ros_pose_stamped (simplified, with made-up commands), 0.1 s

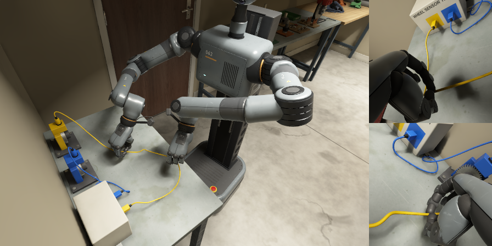R 589 -129 31, -1 -1 -100, 100 7 -1, 0, tips 18 39 107, 24 48 108, 6 45 64, -14 42 57. L 490 73 67, 1 0 -100, -93 -36 -1, 0, tips 18 -39 108, 24 -50 109, 6 -45 63, -14 -43 56. Base. Camera 881 416 769, -57 -45 -69, -65 75 5
right_pose: {position: {x: 0.5888, y: -0.1291, z: 0.0307}, orientation: {x: 0.683, y: 0.730, z: -0.007, w: 0.002}}
right_gripper: {position: 0.0000}
right_thumb: {thumb_x: 0.0175, thumb_y: 0.0388, thumb_z: 0.1066}
right_index: {index_x: 0.0241, index_y: 0.0485, index_z: 0.1077}
right_middle: {middle_x: 0.0056, middle_y: 0.0447, middle_z: 0.0637}
right_ring: {ring_x: -0.0135, ring_y: 0.0424, ring_z: 0.0565}
left_pose: {position: {x: 0.4904, y: 0.0727, z: 0.0672}, orientation: {x: -0.824, y: 0.566, z: -0.003, w: 0.003}}
left_gripper: {position: 0.0000}
left_thumb: {thumb_x: 0.0175, thumb_y: -0.0385, thumb_z: 0.1077}
left_index: {index_x: 0.0242, index_y: -0.0505, index_z: 0.1094}
left_middle: {middle_x: 0.0056, middle_y: -0.0450, middle_z: 0.0630}
left_ring: {ring_x: -0.0135, ring_y: -0.0426, ring_z: 0.0562}
base: {forward: 0.0000, left: 0.0000, turn_left: 0.000}

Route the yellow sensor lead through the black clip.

right_pose: {position: {x: 0.5874, y: -0.1340, z: 0.0315}, orientation: {x: 0.683, y: 0.730, z: -0.007, w: 0.002}}
right_thumb: {thumb_x: 0.0188, thumb_y: 0.0489, thumb_z: 0.1012}
right_index: {index_x: 0.0232, index_y: 0.0399, index_z: 0.1020}
right_middle: {middle_x: 0.0056, middle_y: 0.0450, middle_z: 0.0636}
right_ring: {ring_x: -0.0134, ring_y: 0.0426, ring_z: 0.0562}
left_pose: {position: {x: 0.4931, y: 0.0684, z: 0.0660}, orientation: {x: -0.819, y: 0.573, z: -0.003, w: 0.003}}
left_thumb: {thumb_x: 0.0190, thumb_y: -0.0490, thumb_z: 0.1025}
left_index: {index_x: 0.0233, index_y: -0.0400, index_z: 0.1022}
left_middle: {middle_x: 0.0056, middle_y: -0.0451, middle_z: 0.0630}
left_ring: {ring_x: -0.0134, ring_y: -0.0423, ring_z: 0.0569}
base: {forward: 0.0001, left: 0.0000, turn_left: 0.000}
